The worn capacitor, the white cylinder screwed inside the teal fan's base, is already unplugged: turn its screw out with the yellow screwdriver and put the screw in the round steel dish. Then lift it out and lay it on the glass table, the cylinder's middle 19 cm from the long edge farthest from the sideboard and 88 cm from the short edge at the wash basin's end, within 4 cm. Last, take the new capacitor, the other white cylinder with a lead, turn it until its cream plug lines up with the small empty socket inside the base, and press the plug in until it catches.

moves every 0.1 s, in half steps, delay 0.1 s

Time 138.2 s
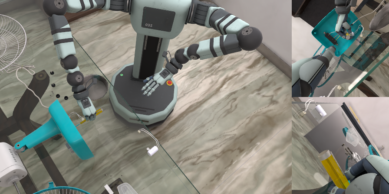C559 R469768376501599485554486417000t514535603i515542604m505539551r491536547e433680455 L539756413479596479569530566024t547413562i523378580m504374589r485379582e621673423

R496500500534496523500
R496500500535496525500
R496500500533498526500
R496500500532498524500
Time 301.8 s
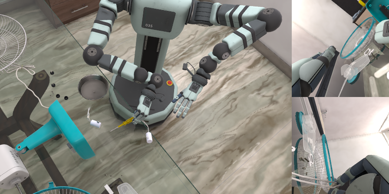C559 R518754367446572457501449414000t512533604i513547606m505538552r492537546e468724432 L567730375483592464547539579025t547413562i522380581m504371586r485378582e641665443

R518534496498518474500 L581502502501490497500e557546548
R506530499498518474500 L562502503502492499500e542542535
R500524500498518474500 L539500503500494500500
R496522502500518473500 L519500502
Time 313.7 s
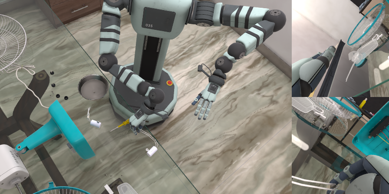C559 R521778366502596473414488450000t514532604i518547606m505538553r492536547e483745439 L585731375487592463541539582025t547413562i522380581m504371586r485378582e655676454

Rt503520491i500478489
Rt505521491i503479490
Ri504480490
hold
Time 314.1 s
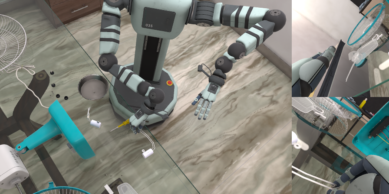C559 R521777366502596473414488450000t513532604i514546605m505538553r492536547e483745439 L585731375487592463541539582025t547413562i522380581m504371586r485378582e655676454

Rt504525488i505477488
Rt504527486i506475486
hold
hold
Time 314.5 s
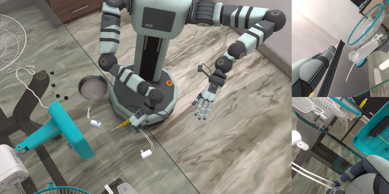C559 R521778366502596473414488450000t514532604i514546605m505538553r492536547e483745439 L585731375487592463541539582025t547413562i522380581m504371586r485378582e655676454

hold
hold
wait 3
Rt501514495i502486494
Rt500499500i500499500
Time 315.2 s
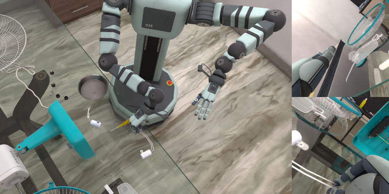C559 R521778366502596473414488450000t514532604i514546605m505538553r492536547e483745439 L585731375487592463541539582025t547413562i522380581m504371586r485378582e655676454

Ri500501500
hold
Rt500500499i500501500
hold
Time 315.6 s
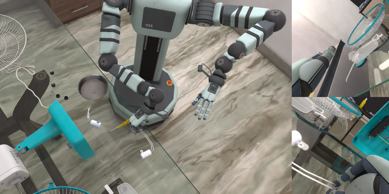C559 R521778366502596473414488450001t514530604i513549606m505538553r492536547e483745439 L585731375487592463541539582025t547413562i522380581m504371586r485378582e655676454

Rt500496500i499505500
Rt499493500i499507499m500501503r500499504
Ri499506499m500499506
Rt499497501i500503500m500498507r500499504
Rm500499504r500499504
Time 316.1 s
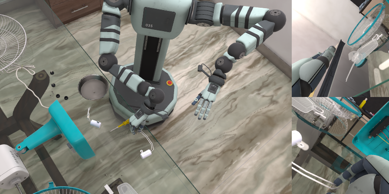C559 R521778366502596473414488450009t513524604i513554605m505538555r492536550e483745439 L585731375487592463541539582025t547413562i522380581m504371586r485378582e655676454

Ri500499500m500500502r500499504
Rt500504500i500497500m500500503r500499504
Rt500507500i501495500
Ri501495500
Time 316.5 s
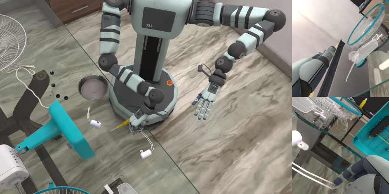C559 R521778366502596473414488450009t513524605i513555605m505537560r492534555e483745439 L585731375487592463541539582025t547413562i522380581m504371586r485378582e655676454

Rt500506500i501494500
Rt500506500i500495500
Rt500506500i500495500
Rt501512496i502489496r500500499
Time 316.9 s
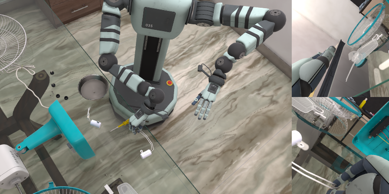C559 R521777366502596473414488450000t513531605i514549606m505537562r492534556e483745439 L585731375487592463541539582025t547413562i522380581m504371586r485378582e655676454

Rt504531482i506470482m500500498r500500498
Rt508544465i511458464m500500497r500500497
Rt509545460i511457458
Rt509545461i512456458m500500497r500500498
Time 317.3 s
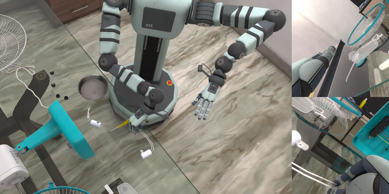C559 R521777366502596473414488450000t513534604i514548606m505537561r492534554e483745439 L585731375487592463541539582025t547413562i522380581m504371586r485378582e655676454

Rt509541465i513453456r500500498
Rt507534472i514448453m500500497r500500498
Rt506530475r500500498
hold
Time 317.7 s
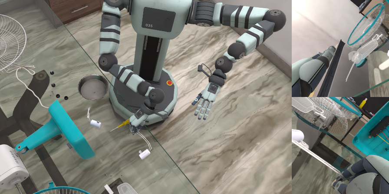C559 R521777366502596473414488450000t513546599i513557606m505537557r492534551e483745439 L585731375487592463541539582025t547413562i522380581m504371586r485378582e655676454

Rt506529476m500500498r500500498
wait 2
Rt505525482i512449464m500500498r500501498
Rt504519488i510453471m500500498
Rt502513493i508458478m500500498r500501498
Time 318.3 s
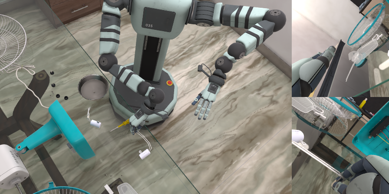C559 R521778366502596473414488450000t513544600i513557606m506537554r492535548e483745439 L585731375487592463541539582025t547413562i522380581m504371586r485378582e655676454

Rt501507497i506465485m500501498
Rt501506498i505472489r500501499
Rt502514495i503479491
Ri503482492
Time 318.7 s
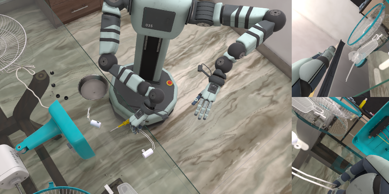C559 R521778366502596473414488450000t512532605i514547605m506538552r492536546e483745439 L585731375487592463541539582025t547413562i522380581m504371586r485378582e655676454

Rt502515494i502484493m500500501
Rt501510496i501488495
Rt500503499i498495498m499500500
Rt500498501i493501500m500500499
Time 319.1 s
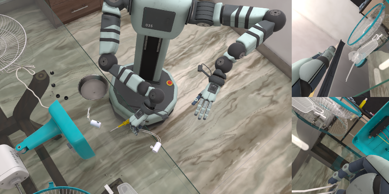C559 R521777366502596473414488450000t511534604i520547606m506538553r492536546e483745439 L585731375487592463541539582025t547413562i522380581m504371586r485378582e655676454

Rt502498501i498501500
Rt502499500i499501500
Rt501499500
Rt501497500i499503500
Rt501492499i498507499m500499503r500499503
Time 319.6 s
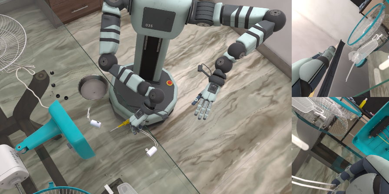C559 R521778366502596473414488450001t511530605i515549606m505538552r492536546e483745439 L585731375487592463541539582025t547413562i522380581m504371586r485378582e655676454

Rt501491499i498508499m500499505r500499504
Rt501494500i499505500m500501506r500499504
Ri499502500m500500506r500499505
Rm500500505r500499505
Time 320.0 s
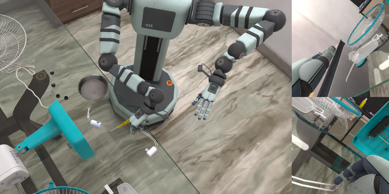C559 R521778366502596473414488450012t512522604i513557605m506537556r492535550e483745439 L585731375487592463541539582025t547413562i522380581m504371586r485378582e655676454

R499496503t500498500i499501500m500500502
R497484504502498499500t500496500i500504500m500500502r500500502
R496472504504498500500r500500501
R496472504509494500500t500498500i500502500
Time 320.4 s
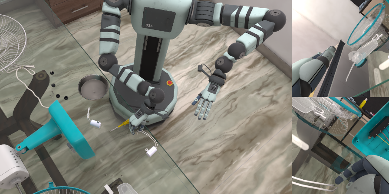C559 R521776366503596474414488450015t512520605i513558605m506537560r492534555e483745439 L585731375487592463541539582025t547413562i522380581m504371586r485378582e655676454

R496478502514492497500m500500501
R497482499518490496500
R497482499517490498500
R498484501515492499500
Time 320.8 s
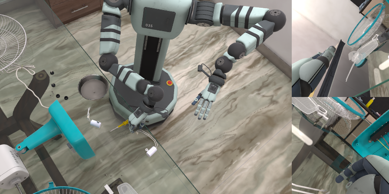C559 R521771366505598483417495445018t512518605i513561605m506537562r492534555e484745439 L585731375487592463541539582025t547413562i522380581m504371586r485378582e655676454

R498488501511494499500
R498492501506496499500
R499496503502498499500
hold
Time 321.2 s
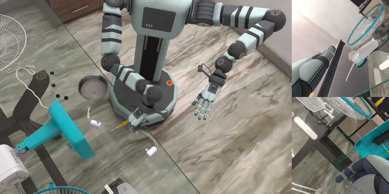C559 R521769366506599491420499441018t512518605i513561605m506537562r492534555e486744439 L585731375487592463541539582025t547413562i522380581m504371586r485378582e655676454

hold
hold
Rt500497500i500504501m499499504
Rt500488501i502514502m499504519
Rt500479501i504522501m498523537
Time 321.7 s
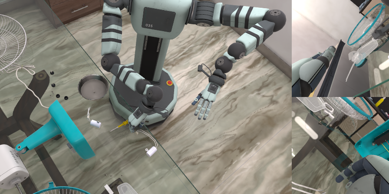C559 R521769366506599492420500440020t512517605i513563606m505536565r492534555e486744439 L585731375487592463541539582025t547413562i522380581m504371586r485378582e655676454

Rt500476498i505522498m499543537
Rt500482497i506515497m500544522
Rm502533506
Ri502503499m502517500
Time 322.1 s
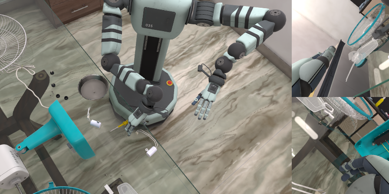C559 R521769366506599492420500440079t512492604i519587605m504578605r492534555e486744439 L585731375487592463541539582025t547413562i522380581m504371586r485378582e655676454

Rm501507500
hold
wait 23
Rt500506501i500495501m500498500
Rt500510501i500491501m500495500
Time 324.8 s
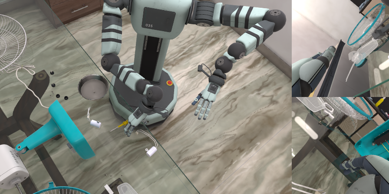C559 R521769366506599492420500440081t512489603i520589604m505589605r492534555e486744439 L585731375487592463541539582025t547413562i522380581m504371586r485378582e655676454

Rt500512501i500489501m500492500
Rt500512500i500490500m500490500
Rt500511500i500490500m500489500
Rt500511500i500489500m500489500
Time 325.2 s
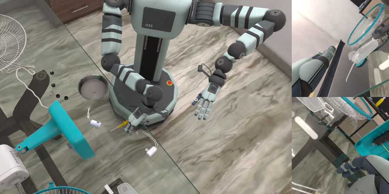C559 R521769366506599492420500440061t512504604i520576605m505580605r492534555e486744439 L585731375487592463541539582025t547413562i522380581m504371586r485378582e655676454

Rt500511500i500489500m500489500
Rt500512500i500489500m500489500
Rt500511500i500489500m500489500
Rt500509500i500495500m500489500
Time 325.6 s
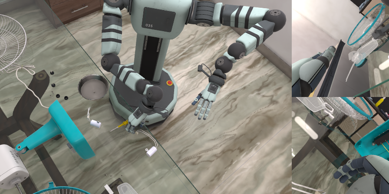C559 R521769366506599492420500440034t512517604i520562605m505566605r492534555e486744439 L585731375487592463541539582025t547413562i522380581m504371586r485378582e655676454

Rt500502500i500495500m500495500
Rt500503500i500497500m500495500
Rt501501500i500498500m500499500
Rt501506499i500497499m500497499r500500499
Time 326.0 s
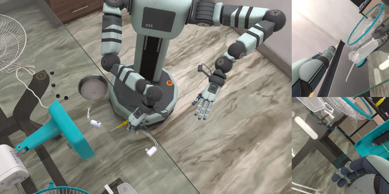C559 R521769366506599492420500440022t512523605i520556605m505557605r492534555e486744439 L585731375487592463541539582025t547413562i522380581m504371586r485378582e655676454

Rt500501500i500499500m500498500r500500501
R498502501500496500500t500502500i500498500m500498500r499500500
R499504498500492500500t500498500i500500501m500500501r500500501
R499510498500488500500t500499500m500499500
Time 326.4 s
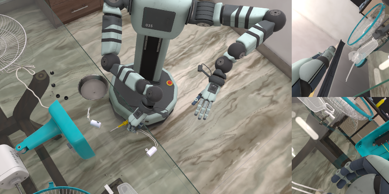C559 R521770366506599492421500439017t513525604i520554605m505555605r491534555e486745439 L585731375487592463541539582025t547413562i522380581m504371586r485378582e655676454

R499512498499484498500i500501500
R501516497499484498500
R501516497500484500500
R500518500500490500500
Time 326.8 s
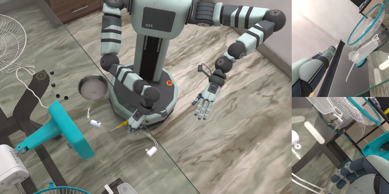C559 R521772365507599492428500431018t513524604i520555605m505555605r492534556e485747441 L584731375487592463541539582025t547413562i522380581m504371586r485378582e655676454

R498518501
R498514501
R499510503
R499508503
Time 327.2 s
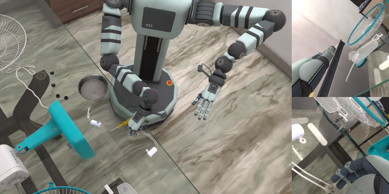C559 R521776365508599493430500428018t513524604i520555605m505555605r492534556e485748442 L585731375487592463541539582025t547413562i522380581m504371586r485378582e655676454

hold
hold
hold
R499500498i500499500
R500500496t500507499i500496499m500497499r500500499
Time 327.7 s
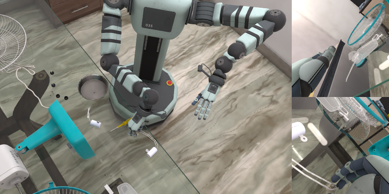C559 R521777365508599493430500428018t513524604i520555605m505555605r492534556e485749442 L585731375487592463541539582025t547413562i522380581m504371586r485378582e655676454

Rt500501500i500498500m500499500r500500499
Rt500505499i500497499m500497499
Rt501511496i499494498m500494498r500500498
Rt500501500i500498500m500498500r500500501
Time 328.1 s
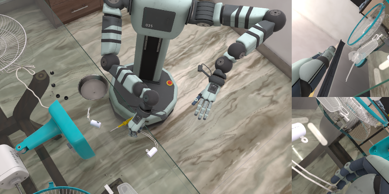C559 R522777364508599493430500428013t513527604i520552605m505553605r492534555e485748442 L585731375487592463541539582025t547413562i522380581m504371586r485378582e655676454

Rm500497501r500500501
Rt500500501m500499500r500500501
Rt501513496i499494498m500494497r500500498
Rt503522491i498489496m500490495
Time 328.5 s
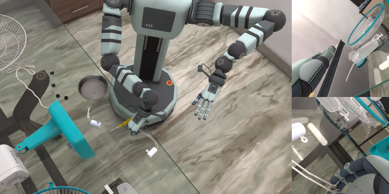C559 R522777364508599493430500428008t513529604i520550605m505549605r492534555e485748442 L585731375487592463541539582025t547413562i522380581m504371586r485378582e655676454

Rt501514494i499493497m500493497r500500497
Rt501511495i499492497
Rt501511495r500500498
Rt501513495m499493497r500500498
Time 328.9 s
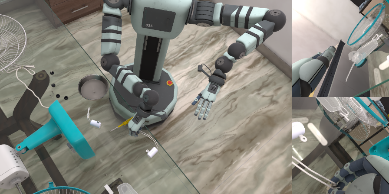C559 R522777364508599493430500428003t513533603i520549605m506548604r492534552e485748442 L585731375487592463541539582025t547413562i522380581m504371586r485378582e655676454

Ri498492497r500500498
Rt501514495r500500498
Ri498491497m500492497r500500498
Rt501515494r500501498
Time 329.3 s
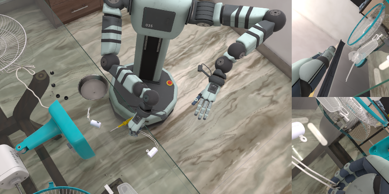C559 R522777364508599493430500428002t513534603i519549605m505548604r492534550e485748442 L585731375487592463541539582025t547413562i522380581m504371586r485378582e655676454

Ri499490496m499491496
Rt502520490i498487495m499489494
Rt504530483i497482492m499484491r500501499
Rt505531480i496479490
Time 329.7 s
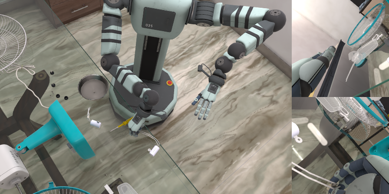C559 R522777364508599493430500428000t513536602i520549605m505542602r492535548e485748442 L585731375487592463541539582025t547413562i522380581m504371586r485378582e655676454

Ri496476488m499493496
Rt506530480i498472485m500496498
Rt505528482i496472485m499492495
Rt503528482
